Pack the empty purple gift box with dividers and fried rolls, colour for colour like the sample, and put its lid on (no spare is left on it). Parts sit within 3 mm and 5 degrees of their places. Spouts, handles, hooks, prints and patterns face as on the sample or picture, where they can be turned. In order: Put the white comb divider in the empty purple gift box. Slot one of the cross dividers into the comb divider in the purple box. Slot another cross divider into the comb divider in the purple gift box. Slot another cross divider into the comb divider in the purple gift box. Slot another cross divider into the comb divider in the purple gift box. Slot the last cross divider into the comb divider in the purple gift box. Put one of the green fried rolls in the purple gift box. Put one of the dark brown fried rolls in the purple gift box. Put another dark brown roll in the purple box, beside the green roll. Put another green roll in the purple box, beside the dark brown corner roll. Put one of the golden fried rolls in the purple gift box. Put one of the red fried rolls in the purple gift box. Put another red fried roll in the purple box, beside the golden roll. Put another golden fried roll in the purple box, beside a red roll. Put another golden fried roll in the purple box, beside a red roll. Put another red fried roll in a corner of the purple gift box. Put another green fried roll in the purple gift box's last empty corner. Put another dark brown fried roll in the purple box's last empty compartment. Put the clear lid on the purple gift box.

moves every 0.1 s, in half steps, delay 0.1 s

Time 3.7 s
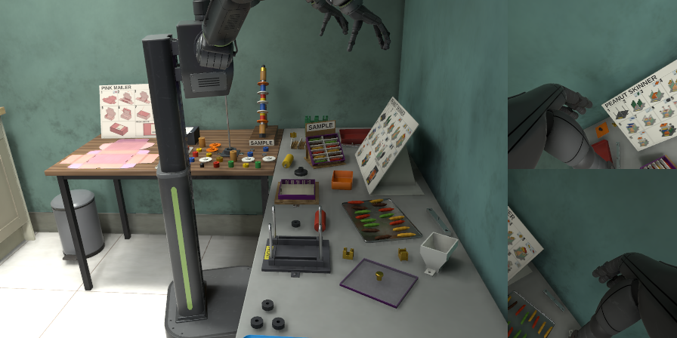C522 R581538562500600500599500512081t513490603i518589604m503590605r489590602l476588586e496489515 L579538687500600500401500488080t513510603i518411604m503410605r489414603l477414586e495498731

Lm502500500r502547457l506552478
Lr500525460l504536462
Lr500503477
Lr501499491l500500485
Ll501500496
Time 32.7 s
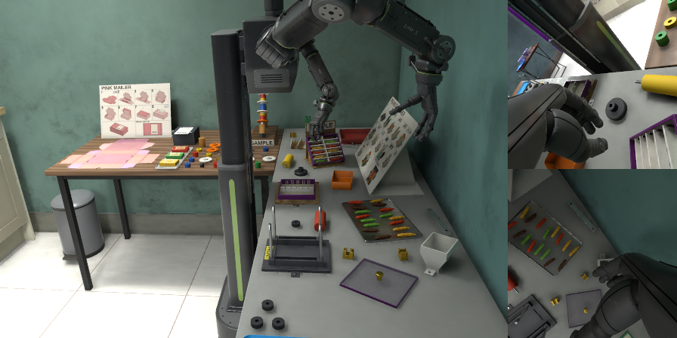C522 R597584521430571497571570504081t513490603i518589604m503590605r489590602l476588586e546503507 L561645686505600495570501571012t513473604i520448605m505448605r492466556l482467550e552547746

hold
hold
hold
hold
hold
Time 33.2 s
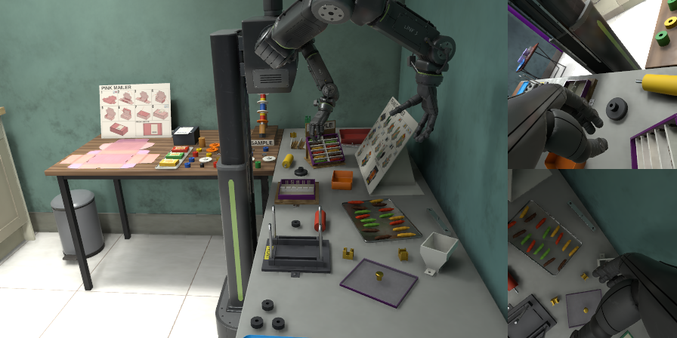C522 R598585521429571497571571504081t513490603i518589604m503590605r489590602l476588586e547503507 L562645686504600495571501571012t513473604i520448605m505448605r492466556l482467550e552547745

hold
hold
L500480500
L499458502
L500426509500504500500
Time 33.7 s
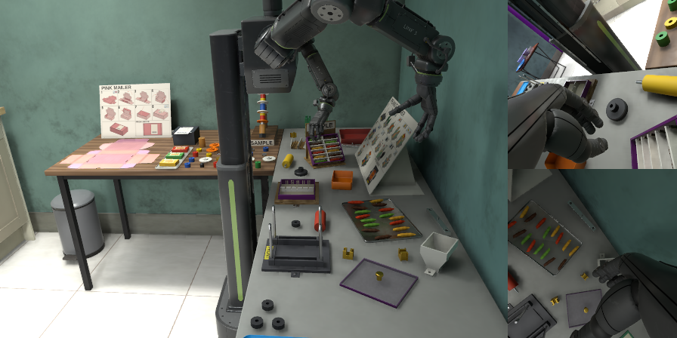C522 R598585521429571497571571504081t513490603i518589604m503590605r489590602l476588586e547503507 L561644686504600495571501571012t513473604i520448605m505448605r492466556l482467550e552547746

L502406517501508498500
L507396536501518498500
L513402555504526497500
L517426572504534497500
L520454582506540497500
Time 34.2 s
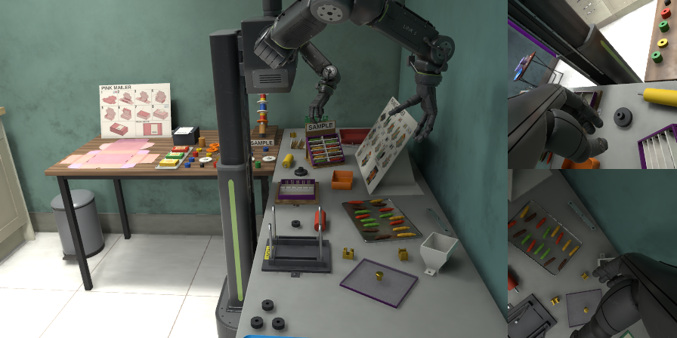C522 R597585521429571497571571504081t513490603i518589604m503590605r489590602l476588586e547503507 L563625692505600495577499564012t513473604i520448605m505448605r492466556l482467550e538539750

L522478588506542497500
L522490588506542497500
L519496584505540496500
Re502500501 L518500579505538496500e512480500
Re502500501 L516500578506536497500e522466498
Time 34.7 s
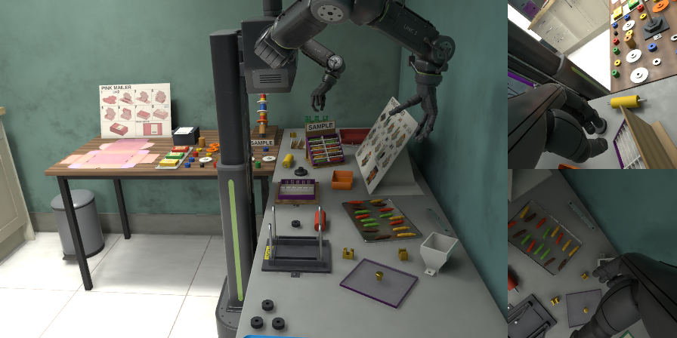C522 R598585521429571497571571504081t513490603i518589604m503590605r489590602l476588586e547503507 L568619710507600496592495539012t513473604i520448605m505448605r492466556l482467550e533537750

Re500500500 L518500579506538497500e530460496
L521504581507542495500e523466497
L521510585506544494500e521478496
L521526585506542494500e520498497
L520552582505540496500
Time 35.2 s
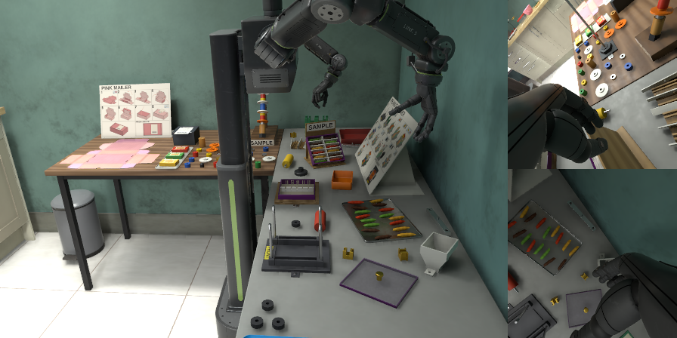C522 R598585521430571497571571504081t513490603i518589604m503590605r489590602l476588586e547503507 L573620728510600498599491510012t513473604i520448605m505448605r492466556l482467550e538530750

L515578571505534496500
L510600552504524497500
L505602532504516497500
L501586514
L498560503
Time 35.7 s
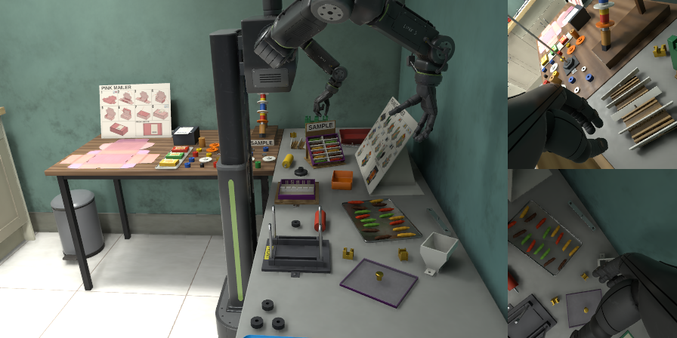C522 R597585521430571497571571504081t513490603i518589604m503590605r489590602l476588586e547503507 L577636742511599497598489487012t513473604i520448605m505448605r492466556l482467550e542540749

L498532499
hold
hold
hold
L483502509501500503500
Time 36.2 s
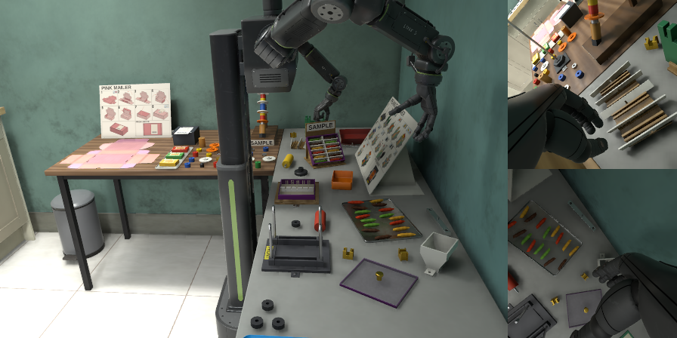C522 R597585521430571497571571504081t513490603i518589604m503590605r489590602l476588586e547503507 L577644742512599498598488485012t513473604i520448605m505448605r492466556l482467550e544545748

L465508522502500505500
L440516537501500510500
L419522551502500513500
L405524559503500515500
L400526563503502515500
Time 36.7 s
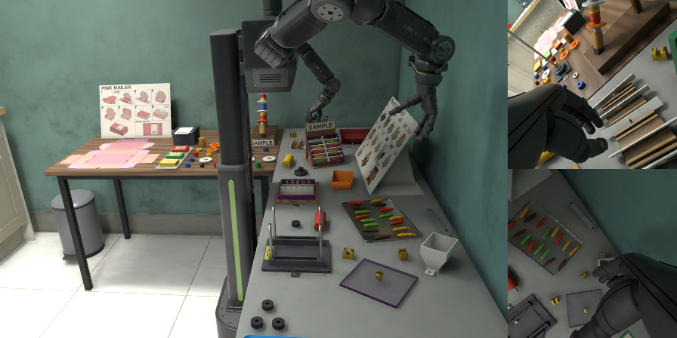C522 R597585521429571497571571504081t513490603i518589604m503590605r489590602l476588586e547503507 L566647750506600499599494485012t513473604i520448605m505448605r492466556l482467550e543544748

L403528563503502515500
L408532558503500515500
L422536550503500515500
L436540540502500513500
L458544527
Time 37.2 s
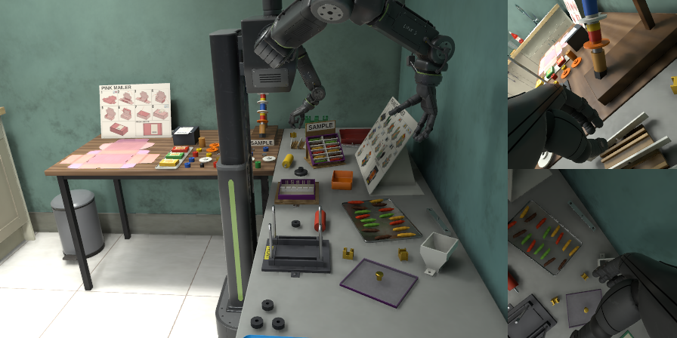C522 R597585521430571497571571504081t513490603i518589604m503590605r489590602l476588586e547503507 L546655763494600501599506485012t513473604i520448605m505448605r492466556l482467550e541545749

L474542513
L488530505
hold
hold
hold
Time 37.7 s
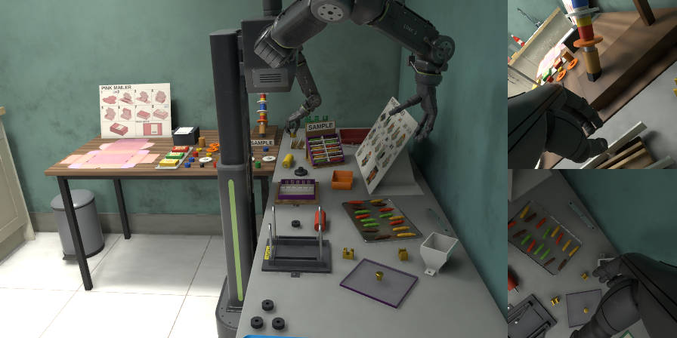C522 R597585521429571497571571504081t513490603i518589604m503590605r489590602l476588586e547503507 L542662765492600501598508485012t513473604i520448605m505448605r492466556l482467550e541553747

L498514499501500498500
L496530500500500496500
L496540500
L496540500500502496500
L497536498
L497530498
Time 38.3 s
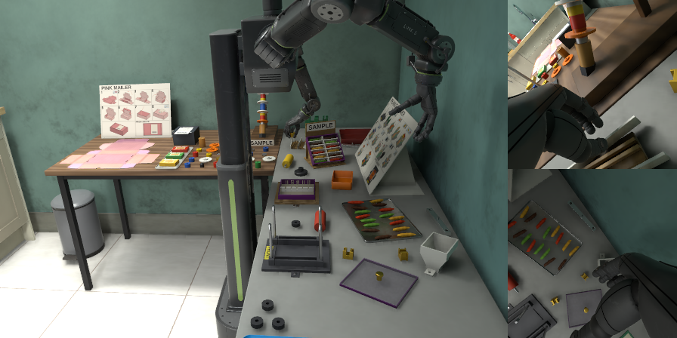C522 R597585521430571497571571504081t513490603i518589604m503590605r489590602l476588586e547503507 L541668766494600501599506484012t513473604i520448605m505448605r492466556l482467550e541558746

L499518497
hold
hold
Lt500497500i500503500m500503500
Lt500495500i500505500m500505500
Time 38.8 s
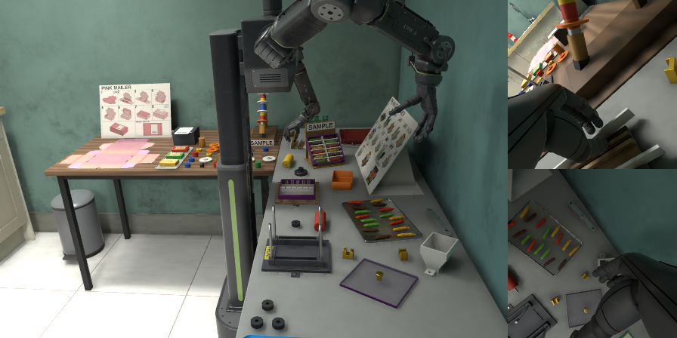C522 R597585521430571497571571504081t513490603i518589604m503590605r489590602l476588586e547503507 L541672765494600501599506484012t513473604i520448605m505448605r492466556l482467550e541562744

Lt500495500i500505500m500505500
Lt500495500i500505500m500505500
Lt500496500i500505500m500505500
Li500505500m500505500
Lt501488495i499506497m499505497r500500499l500500499
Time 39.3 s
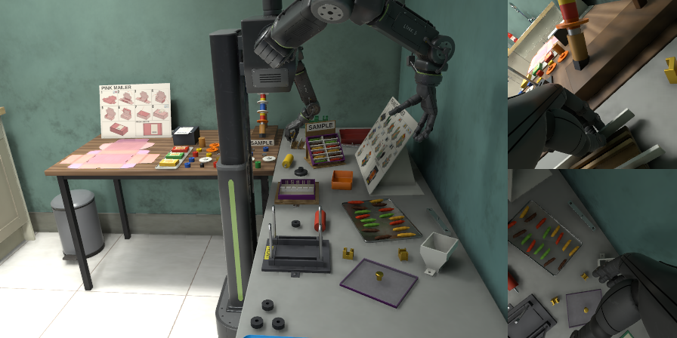C522 R597585521429571497571571504081t513490603i518589604m503590605r489590602l476588586e547503507 L541672765494600501599506484000t513468605i520455606m506455606r492466556l482467550e541562744

Lt503475488i497510494m499510493r500500497l500500498
Lt505467480i496514492m499514490
Lt505469482l501500498
Li496516492m498515491r500500498l501499498
Lm499516490r500500498
